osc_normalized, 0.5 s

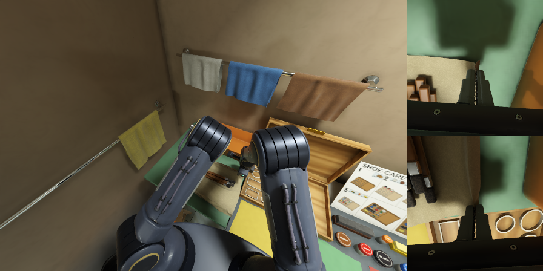R 488 -88 39, 17 -2 -99, 97 -19 17, 2. L 533 127 41, 17 -3 -98, 97 -17 17, 2. Base. Head 15 45. Camera 52 21 735, 68 18 -71, 26 -97 0

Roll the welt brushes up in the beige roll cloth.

[-0.115, 0.025, 0.126, -0.056, -0.250, 0.000, 0.93, -0.124, 0.025, 0.143, -0.043, -0.255, 0.001, 0.93, 0.000, 0.000, 0.000, 0.000, 0.000]
